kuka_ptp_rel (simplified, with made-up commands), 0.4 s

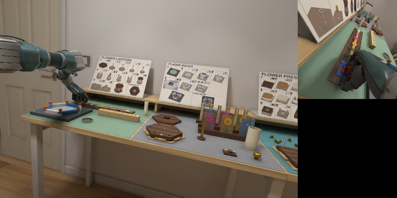R joints 90 3 -110 59 -109 98 -28, 653 -32 17, 21 0 -98, -1 -100 -1, 34, tips 16 13 110, 15 80 111, 6 44 74, -10 40 66, -22 39 60. Torso joints 660. Base. Camera -366 -767 334, 95 24 -20, 26 -96 10

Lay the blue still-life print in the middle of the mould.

PTP_REL {A1 -0.76, A2 -0.55, A3 -0.29, A4 -1.28, A5 -0.24, A6 -0.65, A7 -0.34}
GRIP(34.5)
SET_thumb({thumb_x -1.0, thumb_y 0.4, thumb_z 0.5})
